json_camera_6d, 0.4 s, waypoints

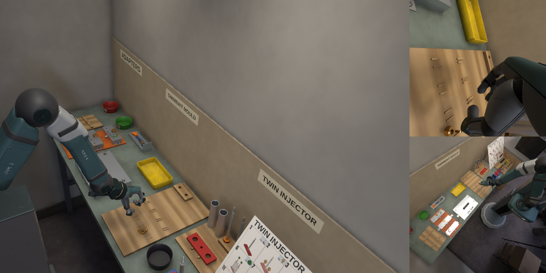R -260 284 1270, 22 89 41, 45 -46 76, 15, tips 18 26 106, 17 68 108, 6 44 74. Base. Camera 1069, 12 -82 -57
{"arm": {"position": [-0.260, 0.284, 1.270], "rotation": [-0.865, -0.016, 0.501, 0.450, -0.464, 0.763], "gripper": 0.015, "thumb": [0.018, 0.026, 0.106], "index": [0.017, 0.068, 0.108], "middle": [0.006, 0.044, 0.074]}, "base": [0.000, 0.000, 0.000]}

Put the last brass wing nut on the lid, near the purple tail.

{"arm": {"position": [-0.260, 0.285, 1.270], "rotation": [-0.865, -0.014, 0.501, 0.450, -0.464, 0.763], "gripper": 0.013, "thumb": [0.017, 0.027, 0.106], "index": [0.018, 0.067, 0.108], "middle": [0.006, 0.044, 0.074]}, "base": [-0.029, 0.000, 0.000]}
